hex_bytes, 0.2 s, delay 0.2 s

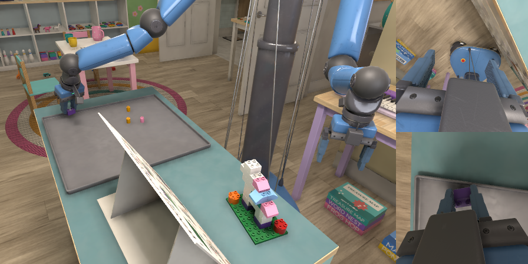R -496 550 1026, -32 91 27, 64 0 77, 30. L 403 459 617, 0 100 0, -96 0 29, 94. Base. Camera 1394, 2 53 85, 100 -4 0

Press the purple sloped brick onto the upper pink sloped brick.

6C07FA6B589F8196C2FFA800800800800800800000800800800
